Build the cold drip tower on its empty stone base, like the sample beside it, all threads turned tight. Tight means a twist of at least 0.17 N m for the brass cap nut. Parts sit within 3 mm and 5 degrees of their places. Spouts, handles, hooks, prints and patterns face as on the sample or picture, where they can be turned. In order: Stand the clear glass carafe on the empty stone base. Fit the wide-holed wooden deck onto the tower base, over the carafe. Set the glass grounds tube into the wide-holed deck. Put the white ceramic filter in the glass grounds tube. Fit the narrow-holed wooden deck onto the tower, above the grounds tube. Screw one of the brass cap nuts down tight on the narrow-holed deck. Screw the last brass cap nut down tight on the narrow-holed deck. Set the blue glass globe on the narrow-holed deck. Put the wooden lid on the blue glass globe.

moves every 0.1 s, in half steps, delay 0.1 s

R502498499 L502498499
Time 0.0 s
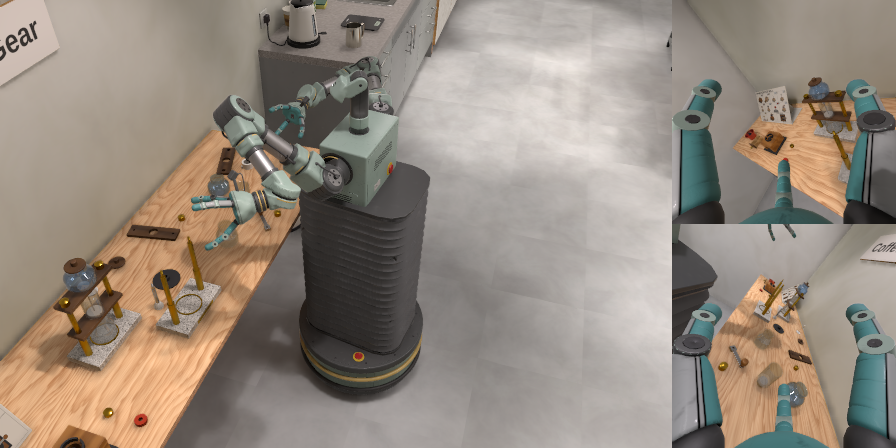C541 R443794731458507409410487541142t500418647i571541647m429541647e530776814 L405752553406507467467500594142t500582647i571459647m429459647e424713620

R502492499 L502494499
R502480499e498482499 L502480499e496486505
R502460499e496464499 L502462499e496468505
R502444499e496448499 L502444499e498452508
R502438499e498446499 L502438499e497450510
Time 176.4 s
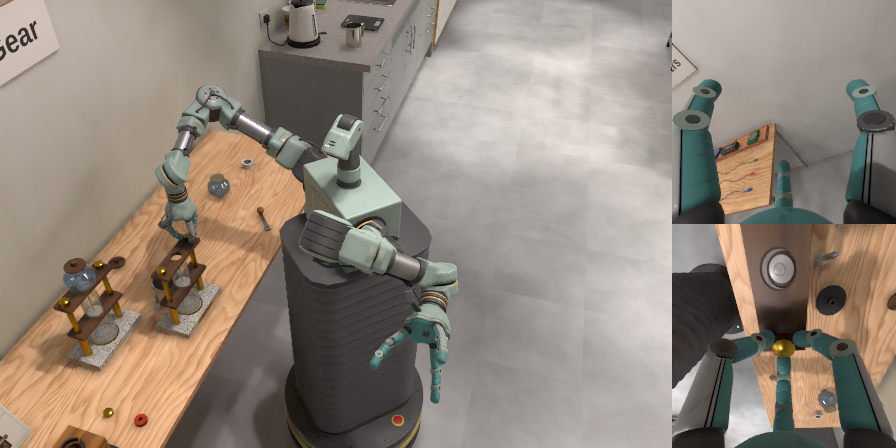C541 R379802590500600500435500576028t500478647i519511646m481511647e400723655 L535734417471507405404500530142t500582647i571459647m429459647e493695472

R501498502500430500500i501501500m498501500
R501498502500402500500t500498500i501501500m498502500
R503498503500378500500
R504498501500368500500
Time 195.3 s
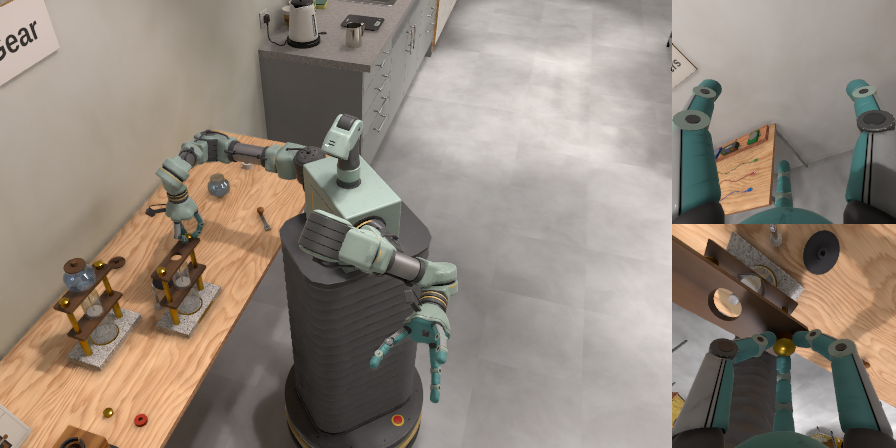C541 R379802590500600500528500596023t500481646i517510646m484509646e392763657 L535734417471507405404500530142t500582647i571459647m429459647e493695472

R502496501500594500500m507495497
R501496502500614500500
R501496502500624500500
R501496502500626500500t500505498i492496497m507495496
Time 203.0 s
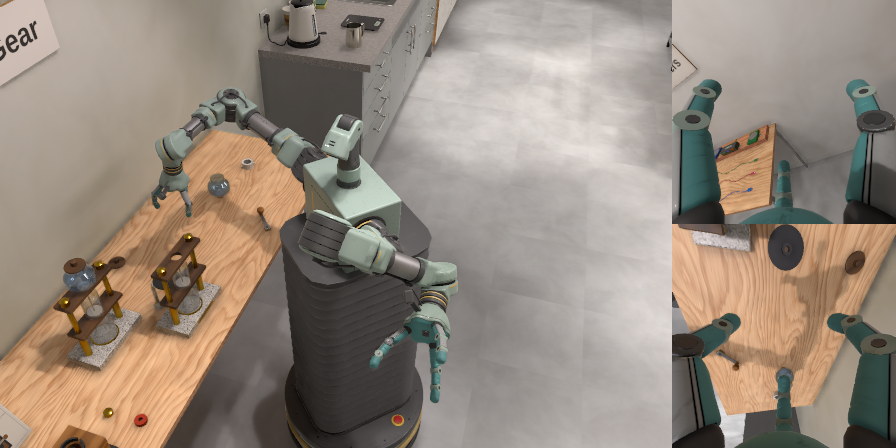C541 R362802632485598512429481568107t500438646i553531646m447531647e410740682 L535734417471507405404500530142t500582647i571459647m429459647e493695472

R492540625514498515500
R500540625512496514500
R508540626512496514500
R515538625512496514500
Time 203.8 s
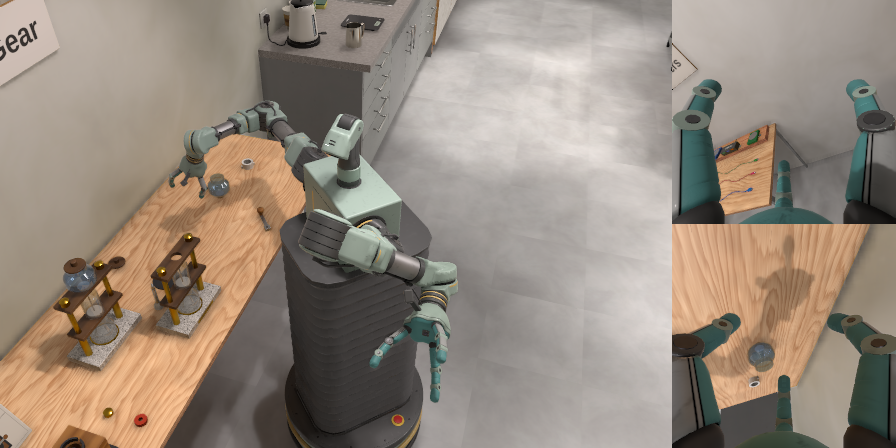C541 R364818680467590527432457559107t500438646i553531646m447531647e440768707 L535734417471507405404500530142t500582647i571459647m429459647e492695472

R548538617512496514500e610586525
R555536615513498512500e612586515
R560536614513498512500
R560536612511498512500
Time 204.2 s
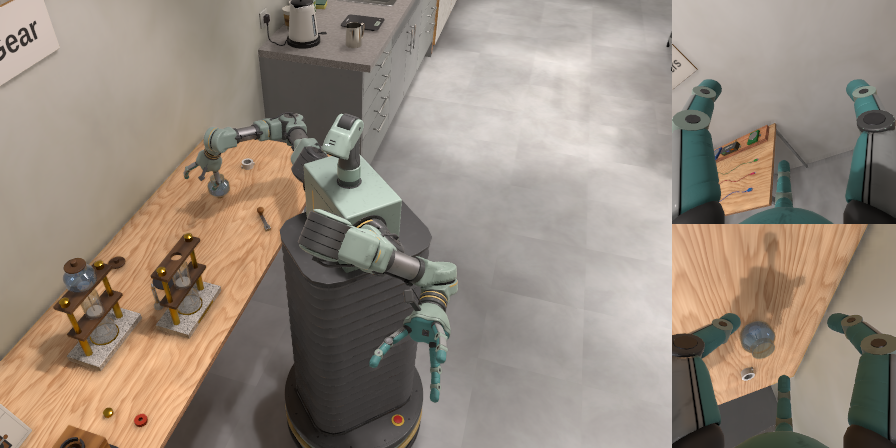C541 R371824699460586532434449555107t500438646i553531646m447531647e456780710 L535734417471507405404500530142t500582647i571459647m429459647e492695472

R558540605510498509500e603566491
R544548584507498506500e574558485
R526552558e544546484
R507542531
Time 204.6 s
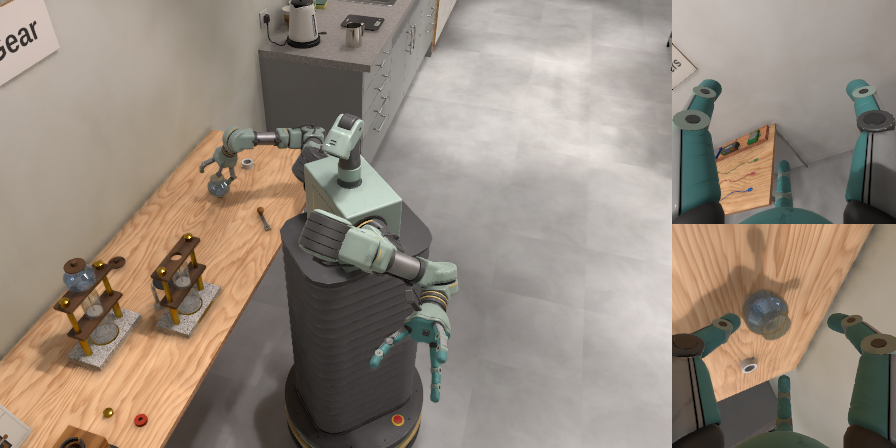C541 R381833718455582535436443551107t500438646i553531646m447531647e475795708 L535734417471507405404500530142t500582647i571459647m429459647e492695472

R500528515502500501500
R499512504
hold
hold
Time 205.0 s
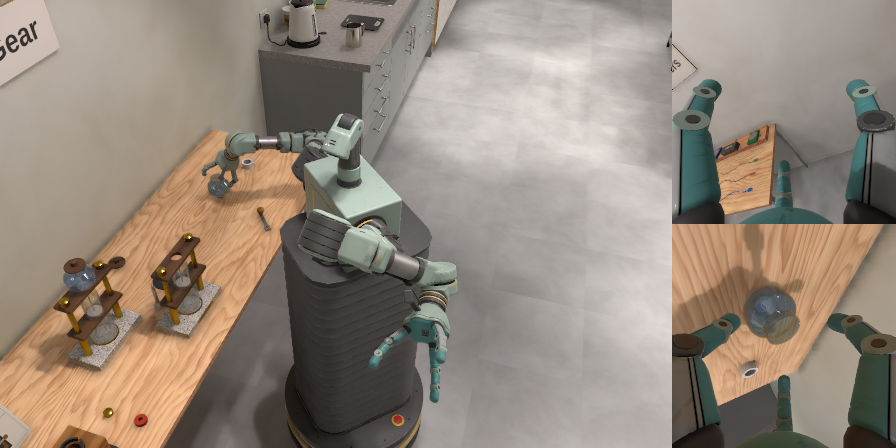C541 R380837720455582536436443551107t500438646i553531646m447531647e476796707 L535734417471507405404500530142t500582647i571459647m429459647e492695472

hold
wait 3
R502494499
R503494497
hold
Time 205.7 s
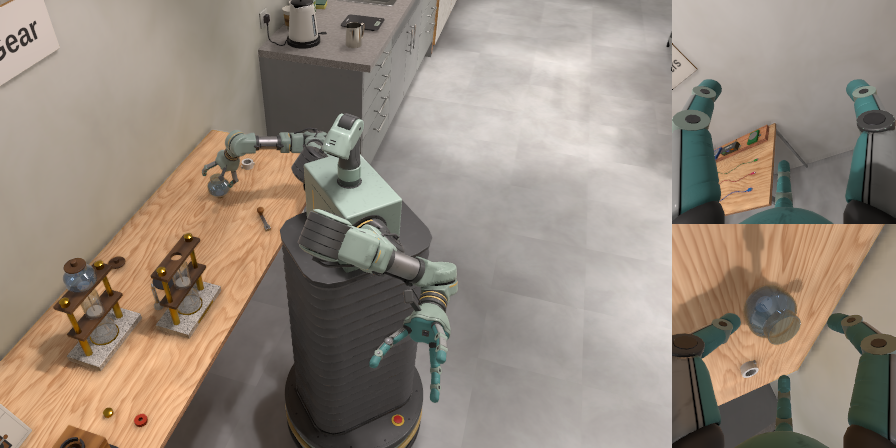C541 R380837720455582536436443551107t500438646i553531646m447531647e476796708 L535734417471507405404500530142t500582647i571459647m429459647e492695472

hold
hold
R499504502
R497514503
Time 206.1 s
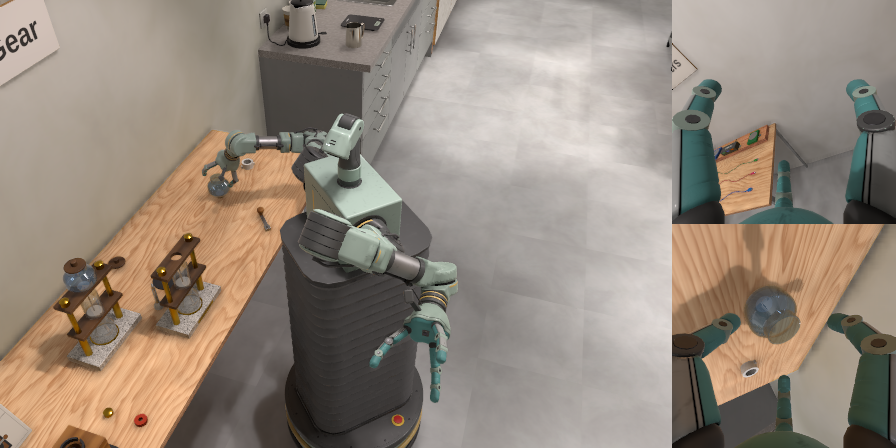C541 R380837719455582536436443551107t500438646i553531646m447531647e476796708 L535734417471507405404500530142t500582647i571459647m429459647e492695472

R494530507
R491544510e492522491
R488556511e491530487
R488558513499502502500
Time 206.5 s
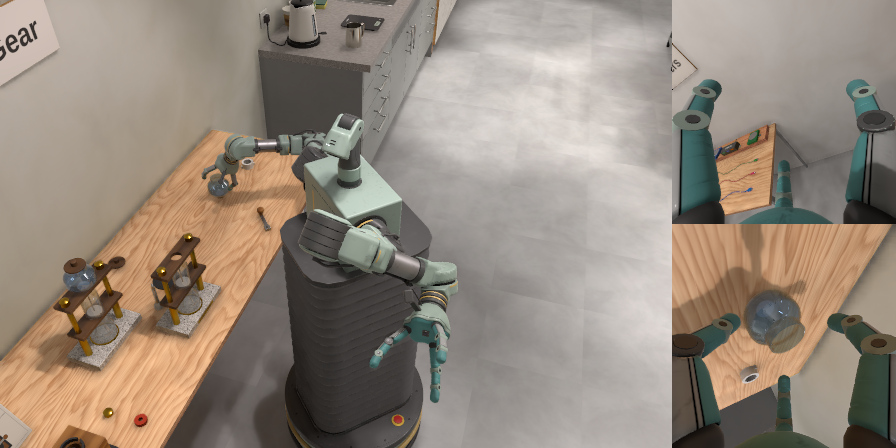C541 R378845721455582536436443551107t500438646i553531646m447531647e475799706 L535734417471507405404500530142t500582647i571459647m429459647e492695472

R488552511
R491542510
R494532507
R497524503
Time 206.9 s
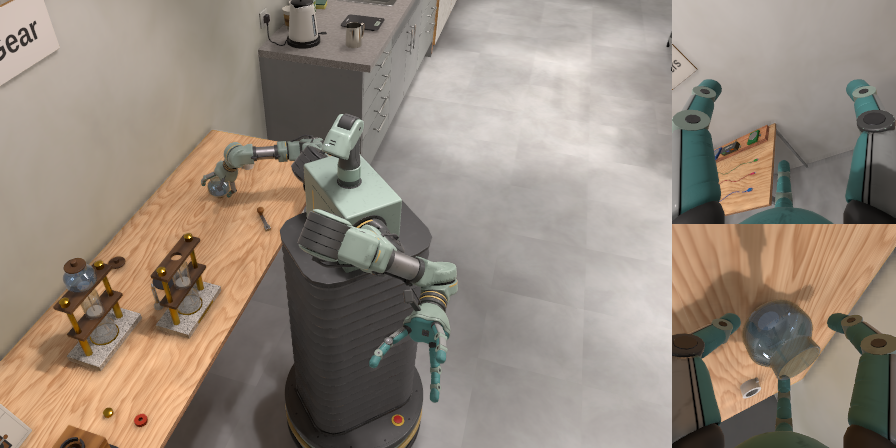C541 R376854723455582536437442552107t500438646i553531646m447531647e473802705 L535734417471507405404500530142t500582647i571459647m429459647e492695472

R498514501
R499508502
hold
hold
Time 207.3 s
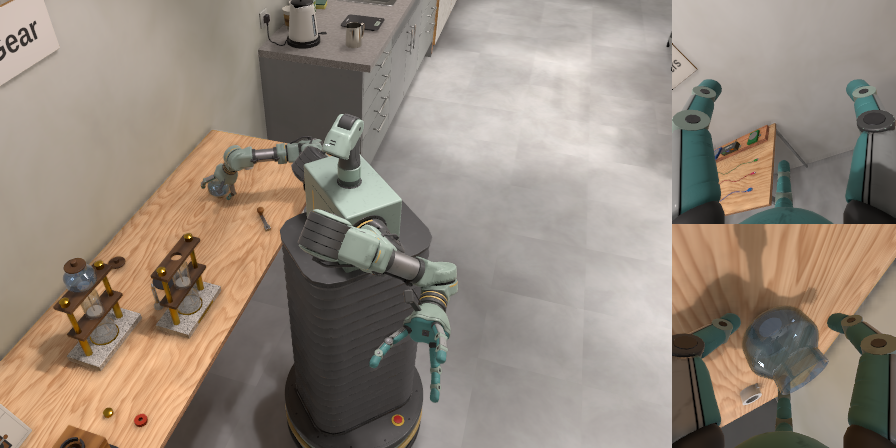C541 R376856723455582536437442552107t500438646i553531646m447531647e472803704 L535734417471507405404500530142t500582647i571459647m429459647e492695472

hold
Rt500506500i496498500m504498500
Rt500507500i495497500m504497500
Rm504497500
Rt500502500i495497500m504497500
Ri495497500m505498500
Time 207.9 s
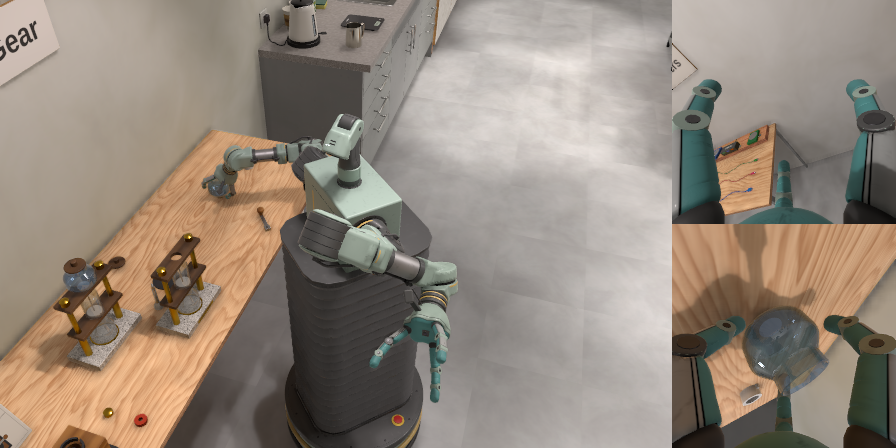C541 R376856723455582536437442552097t500445646i549528646m451528647e472803704 L535734417471507405404500530142t500582647i571459647m429459647e492695472

Rt500501500i495497500m505498500
Rt500502500i495497500m505498500
Rt500503500i496497500m504497500
Rt500504500i496497500m504497500
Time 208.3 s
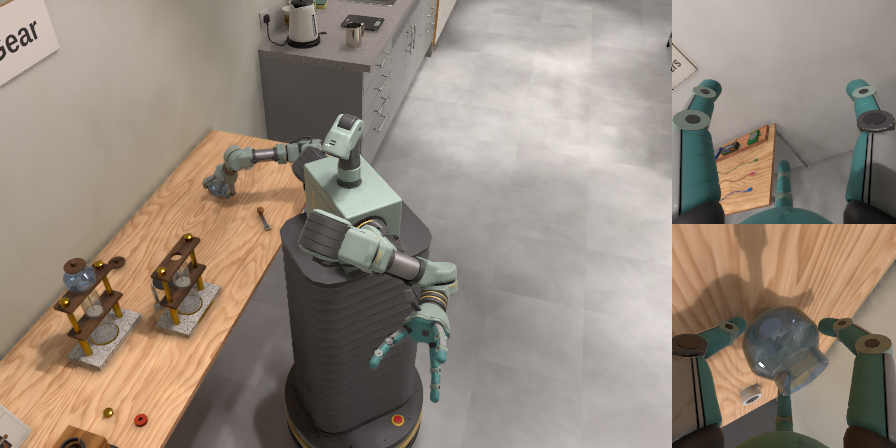C541 R376856723455582536437442552086t500446646i543525646m457525647e472803704 L535734417471507405404500530142t500582647i571459647m429459647e492695472

Rt500504500i499500500m500499500
Rt500501500i499500500m501500500
Rt500506500i492496499m508496499
Rt500511499i485491498m515491498
Rt500514498i481489496m519489496
hold
Rm518490497
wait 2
R502492499
R500486500
R500468500e497494503
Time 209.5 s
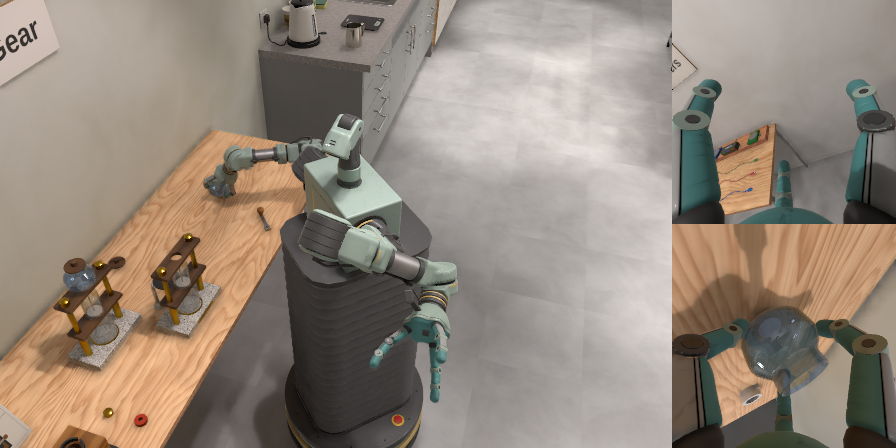C541 R376856723455582536437442552081t500449646i541523646m459524646e472803704 L535734417471507405404500530142t500582647i571459647m429459647e492695472

R501450498
R499422489500498500500
R498400479500496500500e492460519
R492388458500492500500e484456518
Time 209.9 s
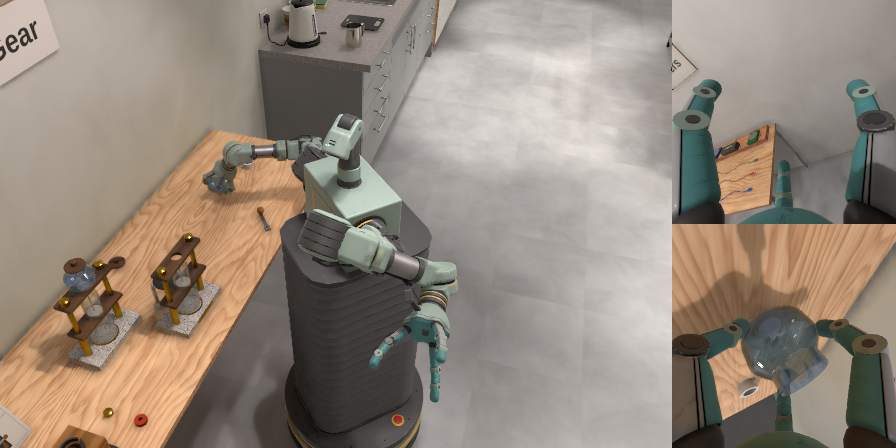C541 R375847723455582536436442551081t500449646i541523646m459524646e472798707 L535734417471507405404500530142t500582647i571459647m429459647e492695472

R488394436500490500500e475458515
R480410413500488500500e462456514
R476426399500486500500e453456511
R475442388500484500500e446456507
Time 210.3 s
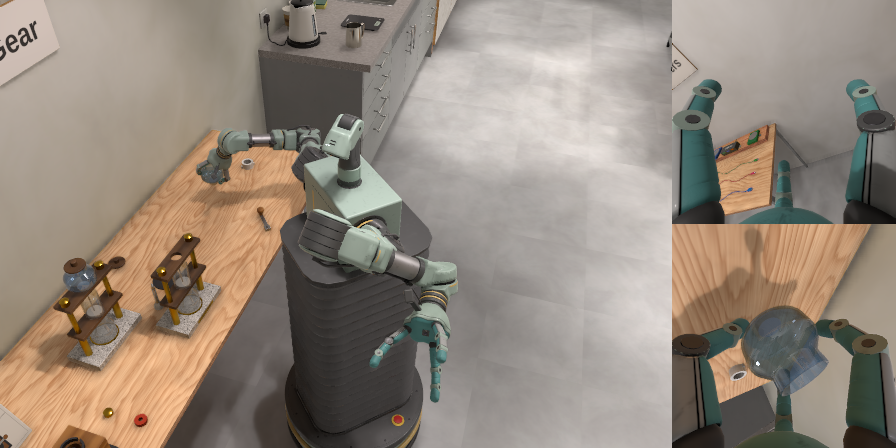C541 R372829711453582533433442547081t500449646i541523646m459524646e467791709 L535734417471507405404500530142t500582647i571459647m429459647e492695472

R476450384500484500500e440454505
R479456381500484500500e435450501
R482456380500484500500e426446497
R484454378499484502500
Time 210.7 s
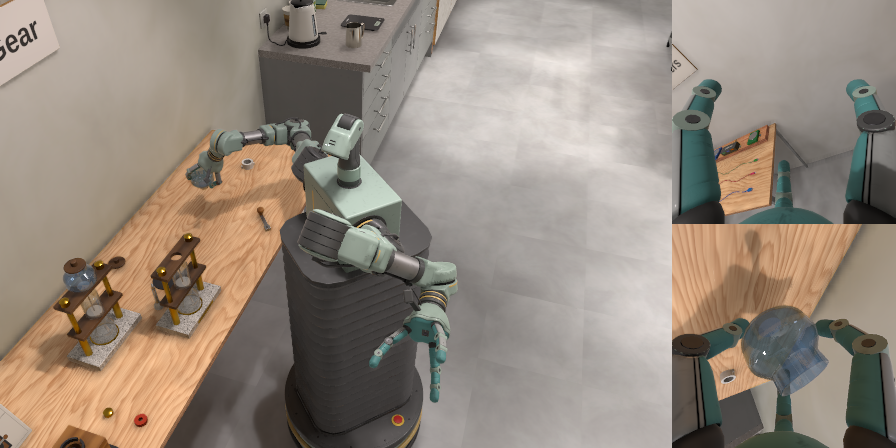C541 R368821690450582528429442540081t500449646i541523646m459524646e455782709 L535734417471507405404500530142t500582647i571459647m429459647e492695472

R486456379500484500500
R490456380500484500500
R493456379500484500500
R495456377498484501500
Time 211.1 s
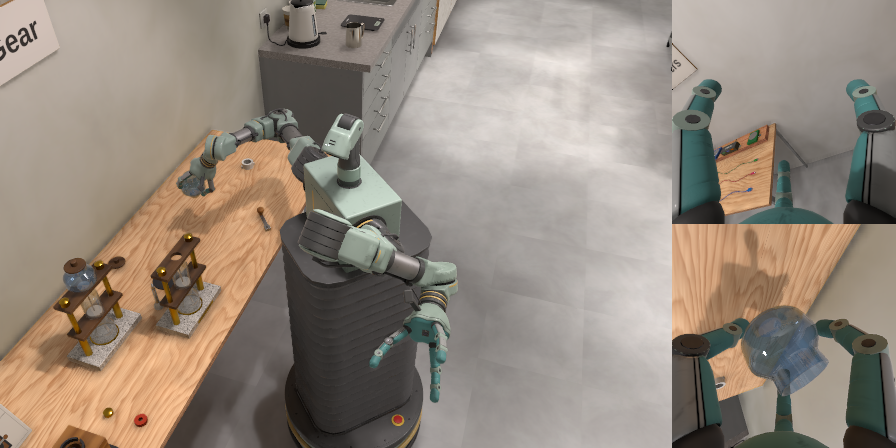C541 R365814669447581524426442533081t500449646i541523646m459524646e441770707 L535734417471507405404500530142t500582647i571459647m429459647e492695472

R497456378498484499500
R499454379500484500500
R501454379500484500500
R505454378500484500500t500514499m518491497
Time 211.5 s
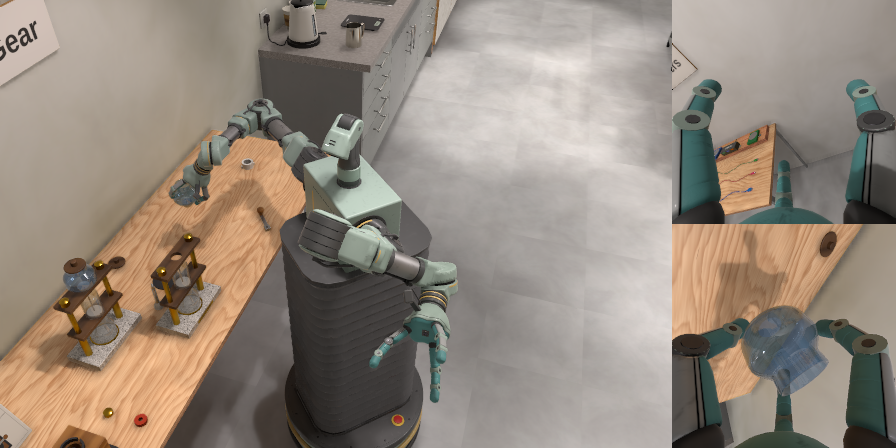C541 R364806647445581518423442526081t500449646i541523646m459524646e425756698 L535734417471507405404500530142t500582647i571459647m429459647e492695472

R507456379498484499500
R512456378500484500500
R512456378499484502500e430422412
R513454379500484500500e437420404
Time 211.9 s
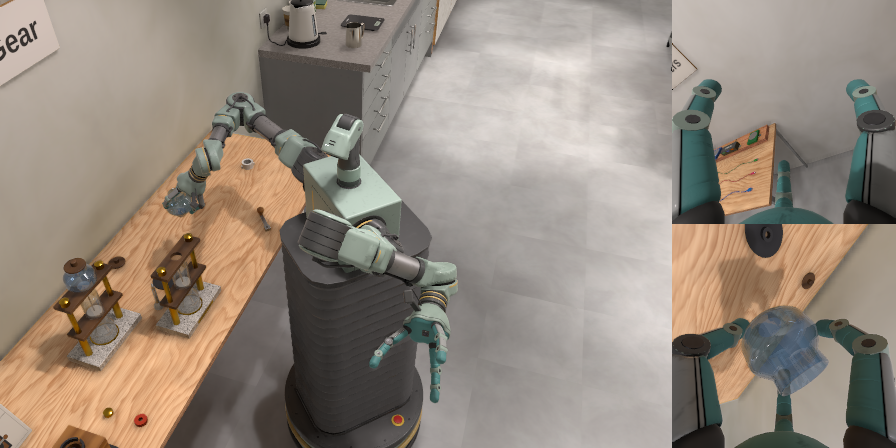C541 R365799625443581513421442518081t500449647i541523646m459524646e411743684 L535734417471507405404500530142t500582647i571459647m429459647e493695472

R515456381500484500500e446424402
R517454380498484499500e453430398
R519456380499484502500
R521456381498484499500
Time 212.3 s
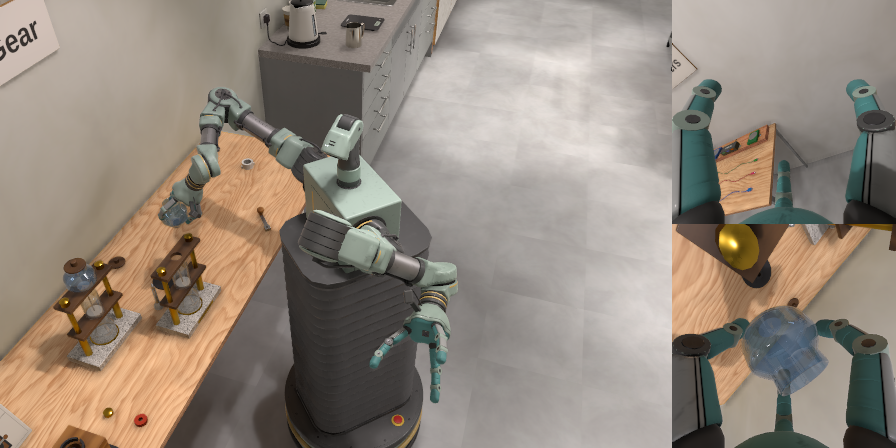C541 R367792603442581507419442510081t500449647i541523646m459524646e402730666 L535734417471507405404500530142t500582647i571459647m429459647e493695472

R523458382500486500500
R525460382500488500500
R526470387
R520500414
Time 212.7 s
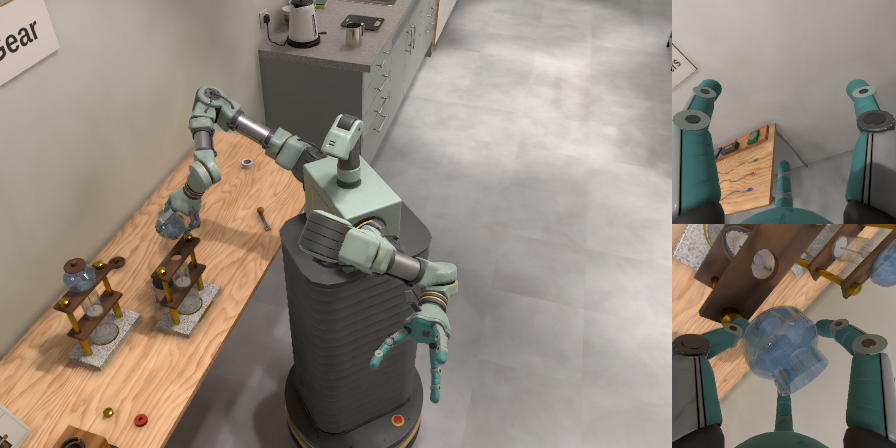C541 R371785581442581503419442504081t500449647i541523646m459524646e399719645 L535734417471507405404500530142t500582647i571459647m429459647e493695472

R514528446498498499500
R506538479
R503528497
hold
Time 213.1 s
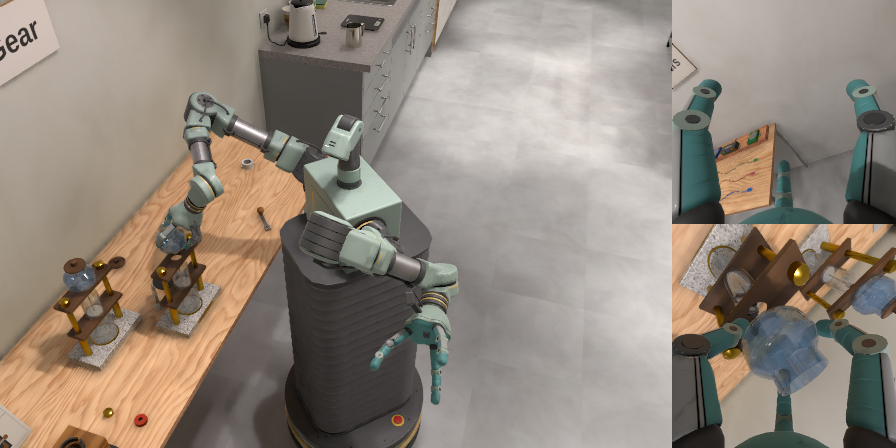C541 R373789571442581502419442503081t500449647i541523646m459524646e396720637 L535734416471508405404500530142t500582647i571459647m429459647e493695472

hold
hold
hold
hold
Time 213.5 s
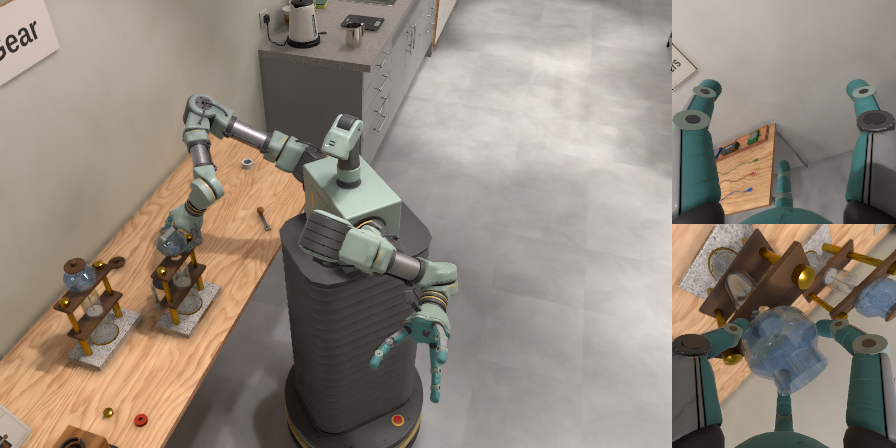C541 R373790572442581501419442503081t500449647i541523646m459524646e396721637 L535734417471507405404500530142t500582647i571459647m429459647e493695472

hold
hold
R501498504
hold
R501498504
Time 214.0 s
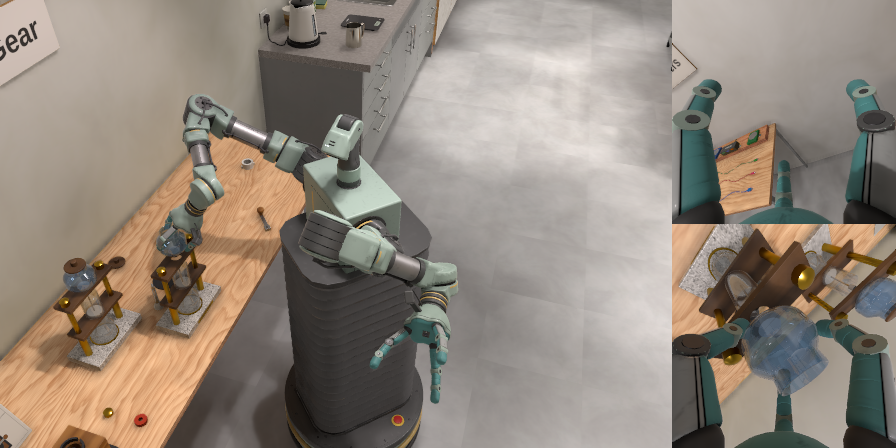C541 R373790572442581501419442503081t500449647i541523646m459524646e396721637 L535734416471507405404500530142t500582647i571459647m429459647e493695472

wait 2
R503498503
hold
R506500502499500502500
R504502501
R504508501
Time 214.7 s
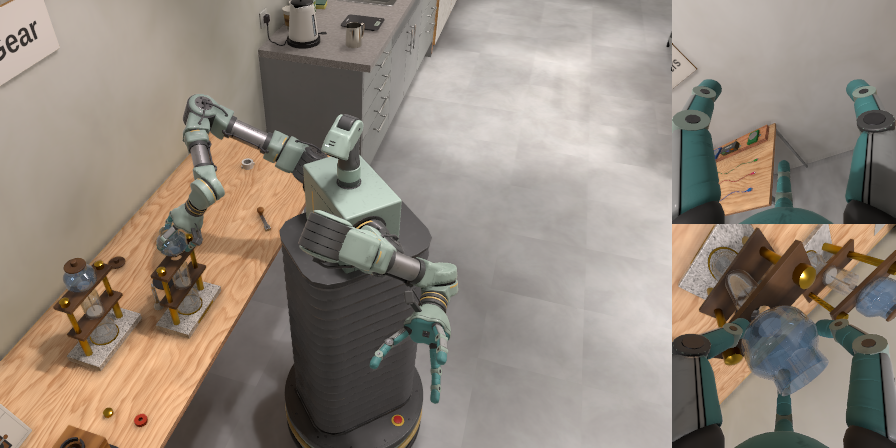C541 R374791572442581501419442503081t500449647i541523646m459524646e396721637 L535734416471507405404500530142t500582647i571459647m429459647e493695472

R501512502
R501518502
R501520502
R504520501
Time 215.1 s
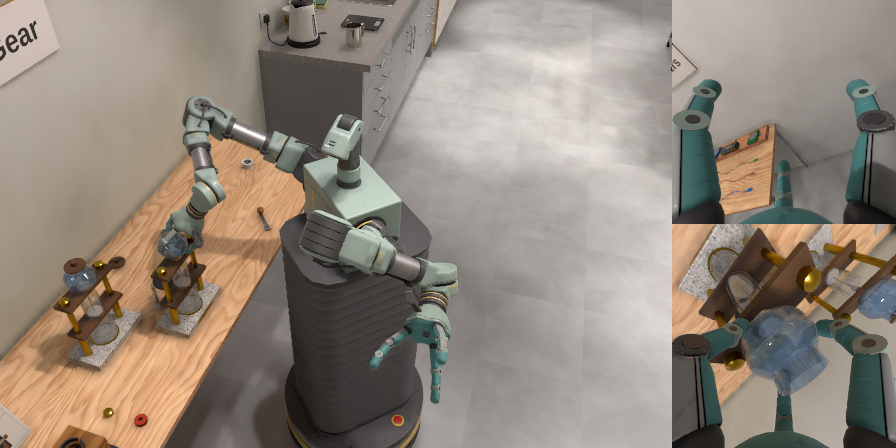C541 R373794572442581501419442503081t500449647i541523646m459524646e395723636 L535734416471507405404500530142t500582647i571459647m429459647e493695472

R504516501
R502510501
R501506502
hold
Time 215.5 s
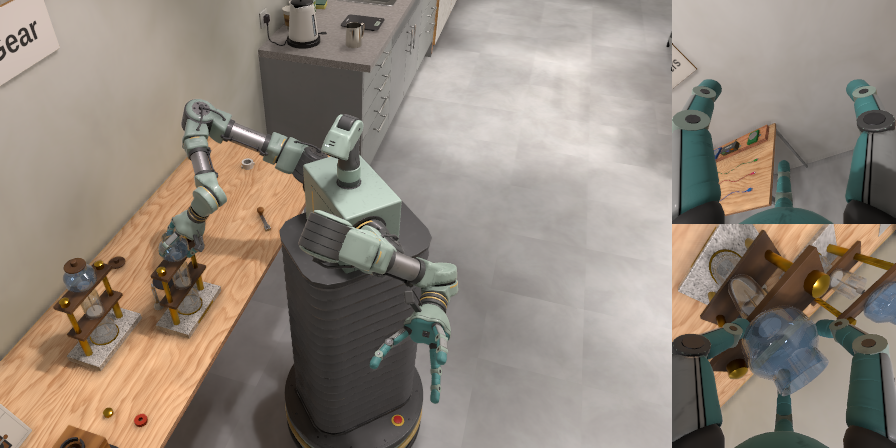C541 R373797572441581501419441503081t500449647i541523646m459524646e394725636 L535734416471507405404500530142t500582647i571459647m429459647e493695472

hold
Rt500510499i486492498m514493498
Rt500503500i495497500m505498500
Rt500499500i501500500m499500500
Rt500498500i501501500m498501500
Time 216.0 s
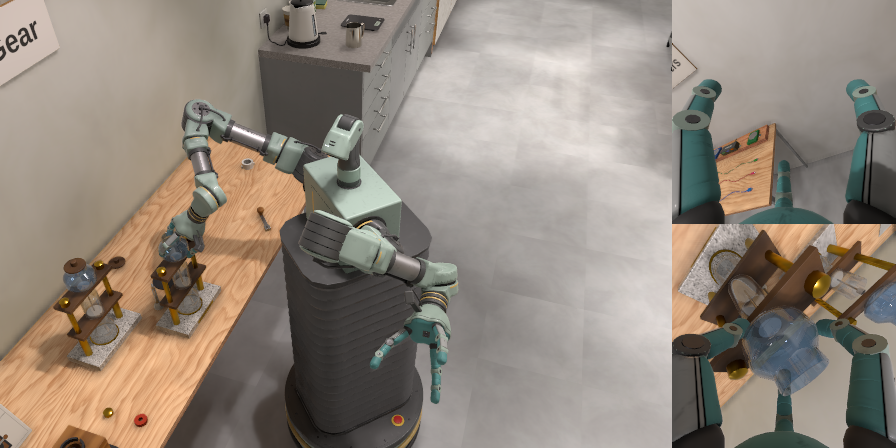C541 R374797572441581501419441503086t500447647i543525647m457526647e394725636 L535734416471507405404500530142t500582647i571459647m429459647e493695472

Rt500497500i502501500m497501500
Rt500496500i503502500m497502500
Rt500495500i507504500m494503500
Rt500497500i505503500
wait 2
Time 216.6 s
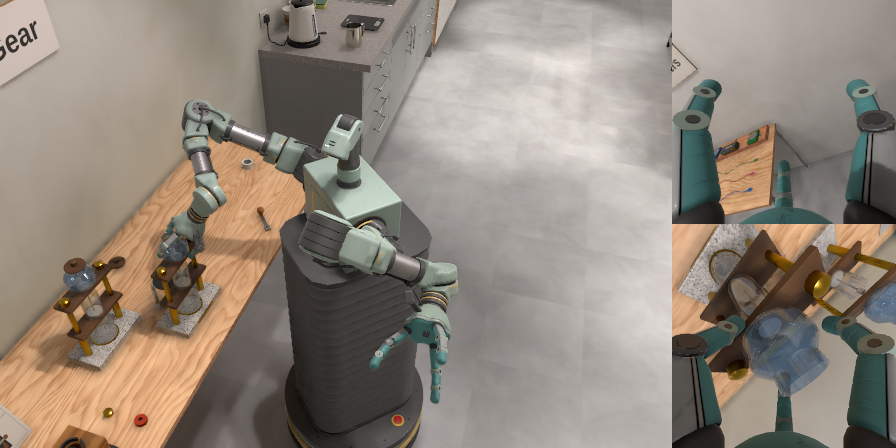C541 R374797572441581501419441503097t500443647i549528647m451528647e394725636 L535734416471507405404500530142t500582647i571459647m429459647e493695472

hold
R504494501
R506486502
R510470503
R516454503t500505500i496498500m504498500
R524426503t500513500i489494500m510494500e523456507
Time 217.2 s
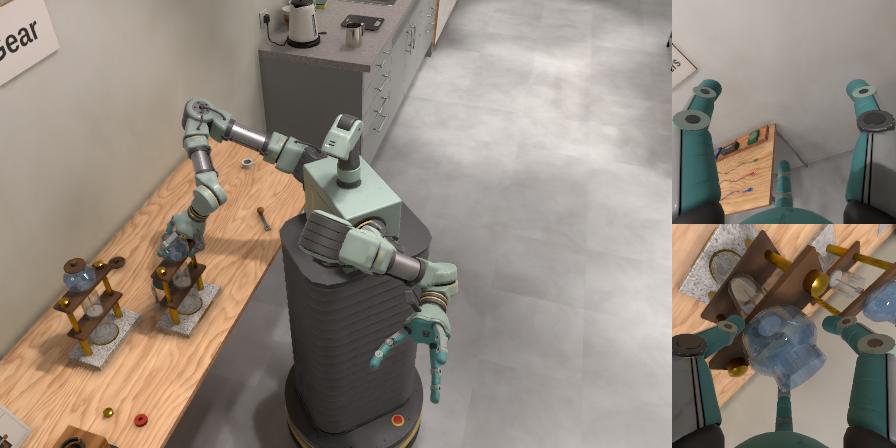C541 R374794572441581501419441503097t500443647i549528647m451528647e395722636 L535734416471507405404500530142t500582647i571459647m429459647e493695472

R529406507500502500500t500501500m510494500e532444512
R517406534500510500500t500496500i490494500m510494500
R499426566500520500500i490494500m510494500
R475460597500528500500i490494500m510494500
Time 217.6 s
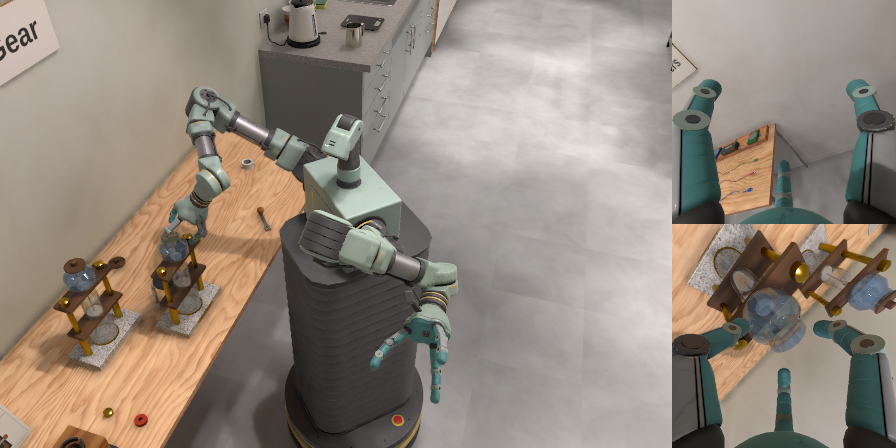C541 R378779575441581503419441505078t500446647i537521647m462522647e402712642 L535734416471507405404500530142t500582647i571459647m429459647e493695472

R458486611500532500500i489494500m510494500
R450504619500534500500i489494500m511494500
R447506620500534500500t500504500i498499499m502499499
R450506619500534500500t500511499i494496497m506496497e514540579
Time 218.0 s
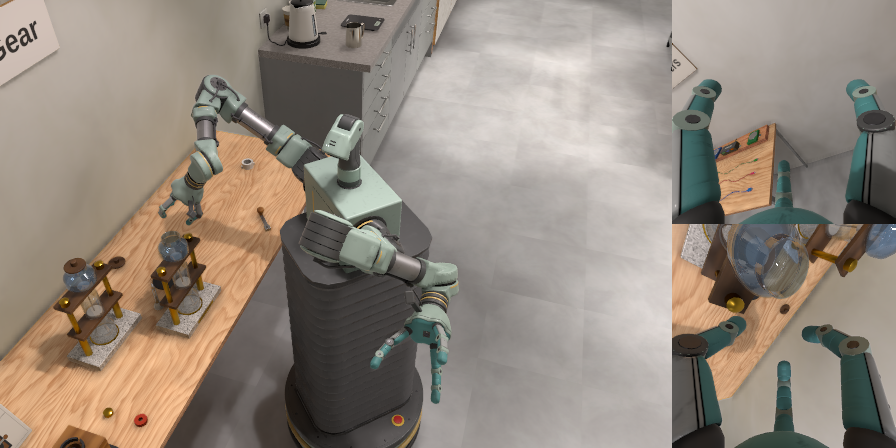C541 R371777594443581514422442521060t500445647i525514647m474515647e405715657 L535734417471507405404500530142t500582647i571459647m429459647e493695472

R450504617502532501500t500507500i497498500m504498500
R455506610502528501500t500512500m502499501
R457504600501524502500t500512500m501499501
R469502576t500512500
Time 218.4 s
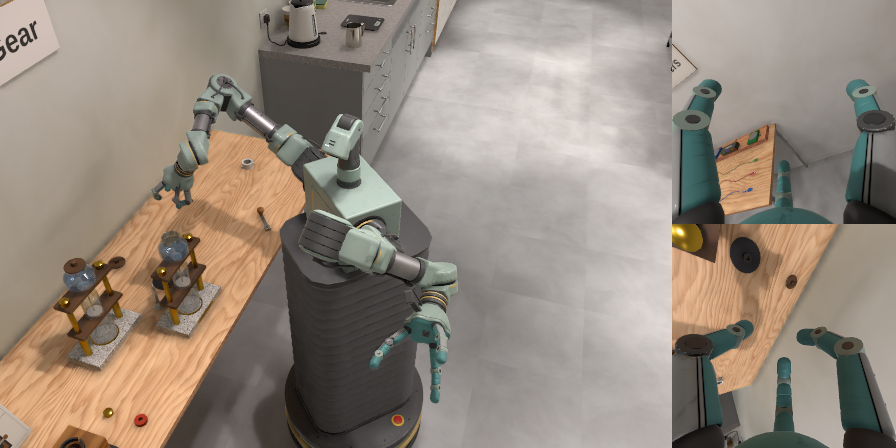C541 R362778615447581524427442535047t500457647i522512646m477513646e409722670 L535734417471507405404500530142t500582647i571459647m429459647e493695472

R480500552t500512500
R492498527500502500500t500512500
R499498510t500504499i494497498m507496498
Rt500502500i500501500m501500500
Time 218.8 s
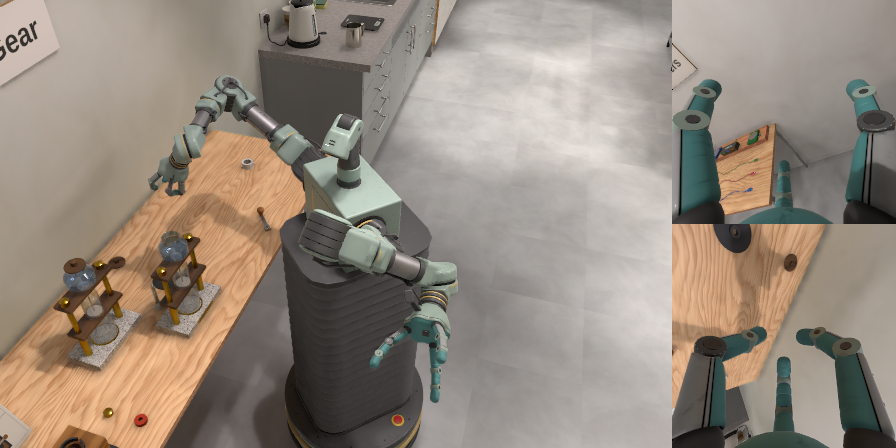C541 R358779624448581527429441539036t500473647i521512647m478512646e410726675 L535734417471507405404500530142t500582647i571459647m429459647e493695472

R502498499t500503499i497498499m503499499
Rt500509498i493496497m507496497
Rt500501500i501500500m499500500
Rt500499501i504502501m496502502
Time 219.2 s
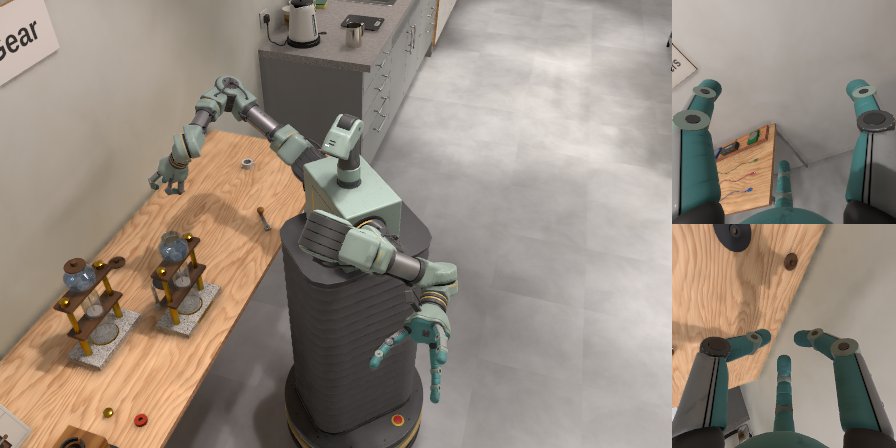C541 R358779624448581527429442539023t500478645i516509644m484509644e410726675 L535734417471507405404500530142t500582647i571459647m429459647e493695472

hold
R502496499
Ri502501501
hold
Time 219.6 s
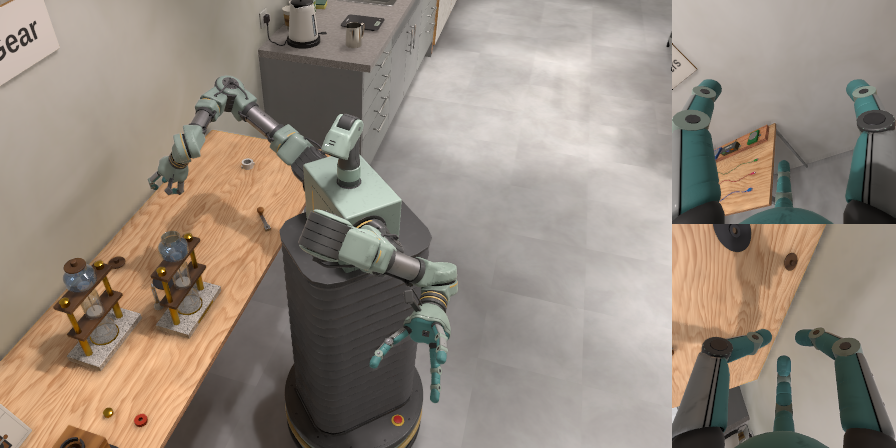C541 R358779624448581527429441539033t500475646i521512646m479512647e410726675 L535734417471507405404500530142t500582647i571459647m429459647e493695472

hold
B500499501
B499495509
R504498501 B497487523
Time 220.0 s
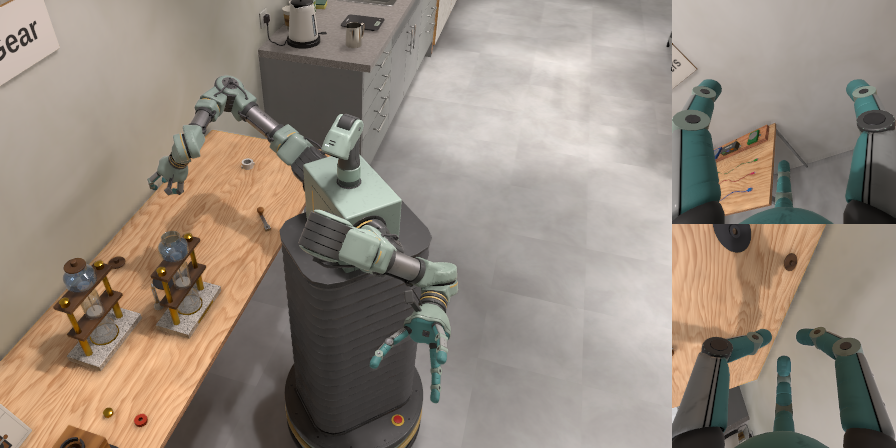C541 R358779623448581527429441539034t500475646i522512647m479512647e410726675 L535734417471507405404500529142t500582647i571459647m429459647e493695472

B495477540
B494467555
B494460566
R498500508500500500500 B494457573
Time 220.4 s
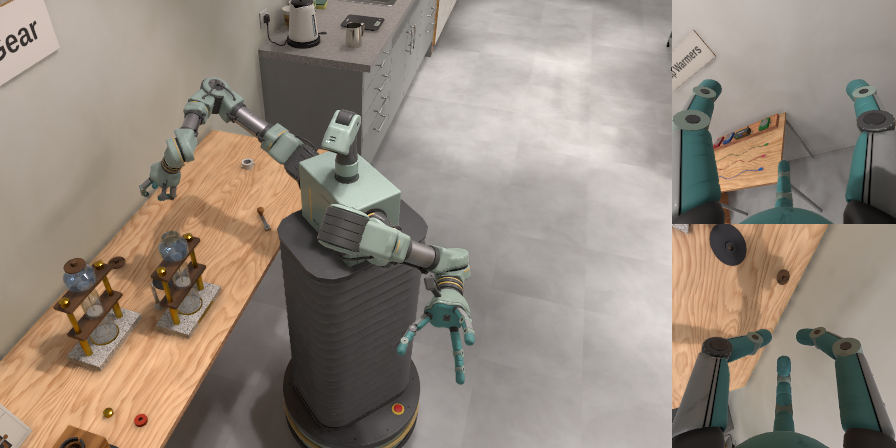C541 R350778612444581519424441528034t500475646i522512647m479512647e393726671 L555734434485507401401500515142t500582647i571459647m429459647e505694483

B493456575
B493458572
B494462564
B495470553
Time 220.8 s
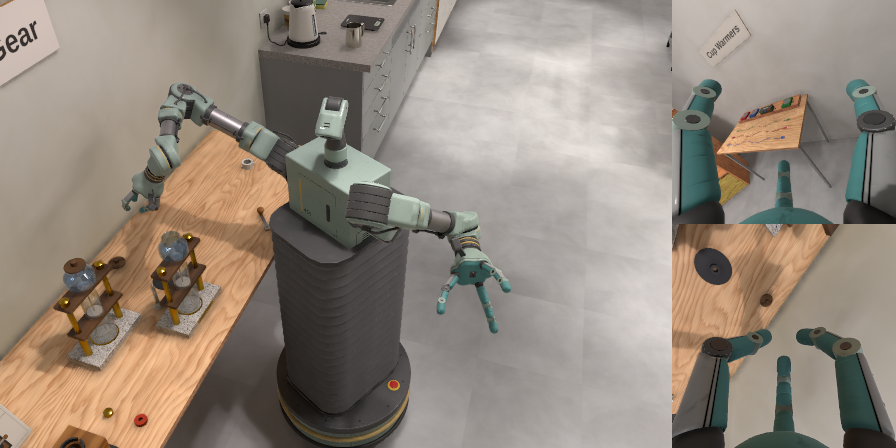C541 R340779596442581508420441512034t500475646i522512647m479512647e372725661 L577734462505507400400500495142t500582647i571459647m429459647e518695499

R504496499 B496478538
B498488521
hold
hold
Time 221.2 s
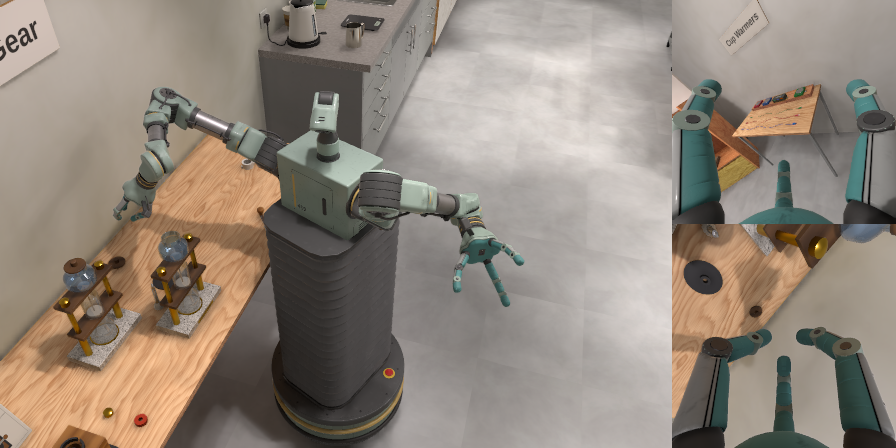C541 R337779590442581503419441506034t500475646i522512647m479512647e364725657 L583734474512507401401500488142t500582647i571459647m429459647e523695506

hold
hold
hold
hold
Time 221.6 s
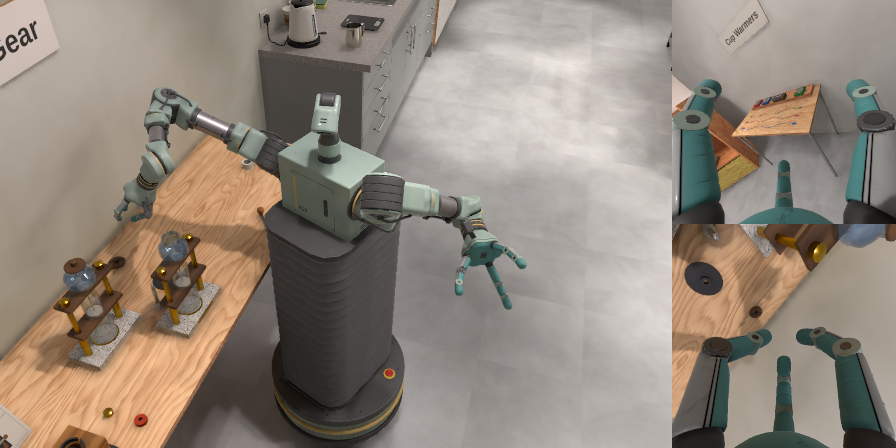C541 R338779589441581504419441506034t500475646i522512647m479512647e364725657 L584734472512507401401500488142t500582647i571459647m429459647e523695506

hold
hold
hold
hold
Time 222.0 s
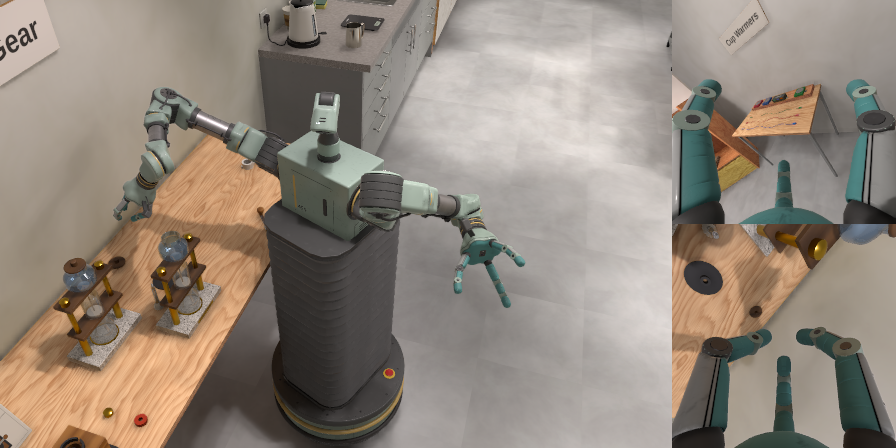C541 R337779589441581503419441506034t500475646i522512647m479512647e364725657 L583734473512507401401500488142t500582647i571459647m429459647e522695506

hold
R501498502
R493506504
R481520507501500498500
R462542509500498494500e483552509
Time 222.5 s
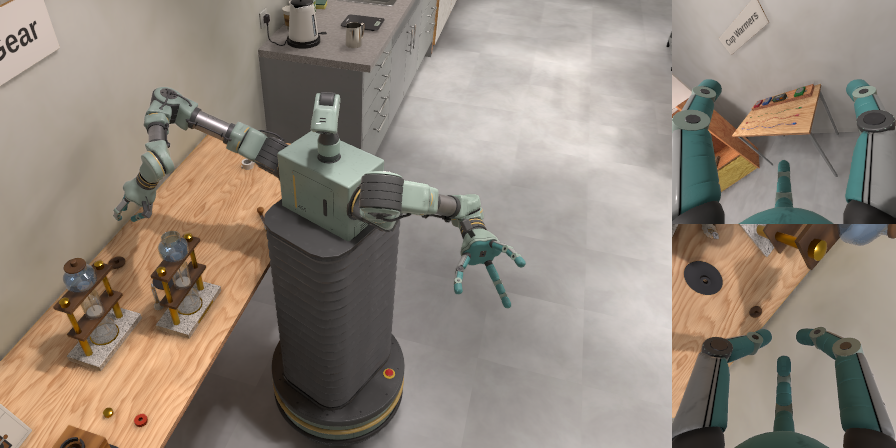C541 R337780589441581503419441506034t500475646i522512647m479512647e364727657 L584734473512507401401500488142t500582647i571459647m429459647e522695506

R445560515499498489500e479572515
R430578523499498481500
R424586529501496477500
R425590534501494475500
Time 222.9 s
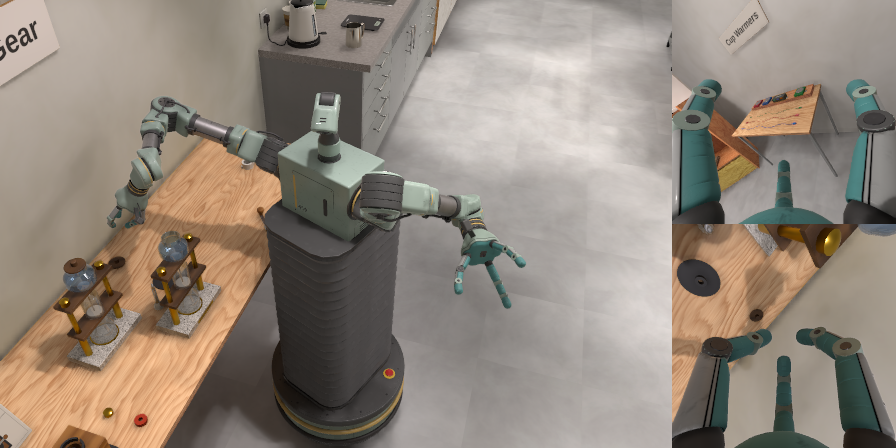C541 R327791592448586503415448505034t500475646i522512647m479512647e361739661 L583734473512507401401500488142t500582647i571459647m429459647e523695506

R428592537501494475500
R434592541499494475500
R437594544499496475500
R439594551499494475500
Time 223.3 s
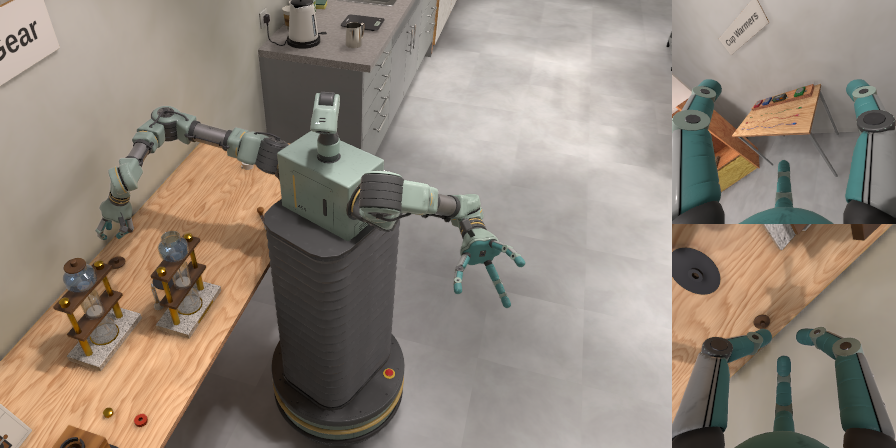C541 R314808598463593502407463502034t500475646i522512647m479512647e359748663 L583734473512507401401500488142t500582647i571459647m429459647e523695506

R444594554500494473500
R449592560500494473500
R456592564497494474500
R460590570499494475500
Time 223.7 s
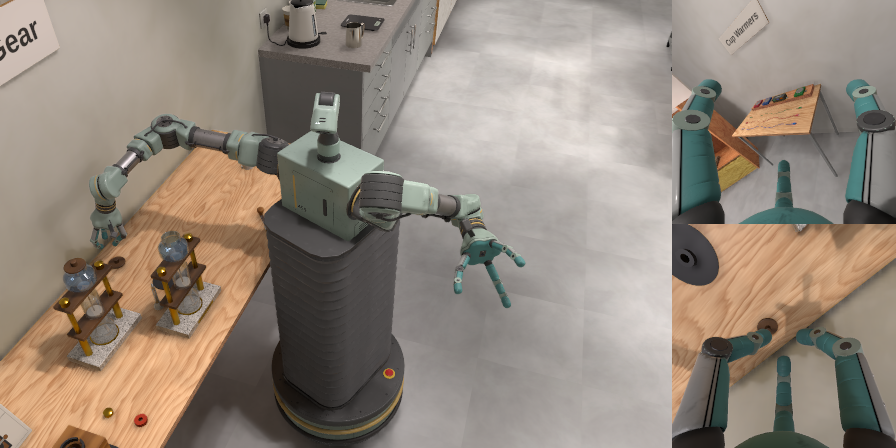C541 R304826608479598502402479499034t500475646i522512647m479512647e358755662 L583734473512507401401500488142t500582647i571459647m429459647e523695506

R465590573499494475500
R472590573499494477500
R477590570498496480500
R484582552498496487500
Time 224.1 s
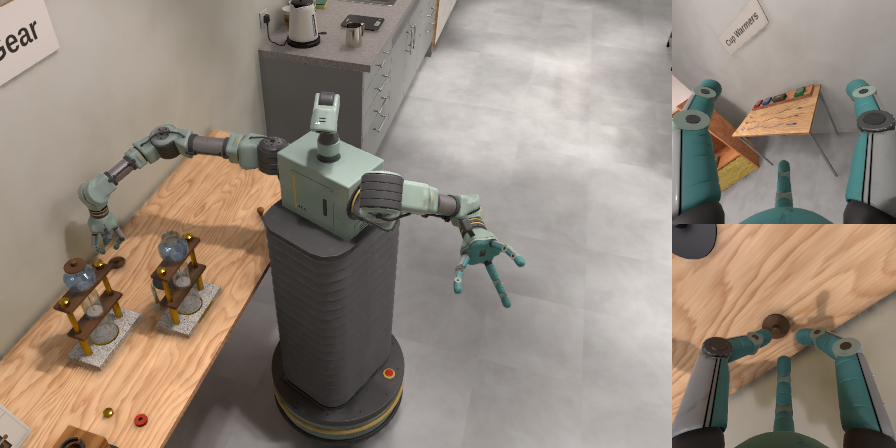C541 R299841619493600501400493496034t500475646i522512647m479512647e357761658 L583734473512507401401500488142t500582647i571459647m429459647e523695506

R492568533500498494500
R500548515501498498500
R502526507
R502510501
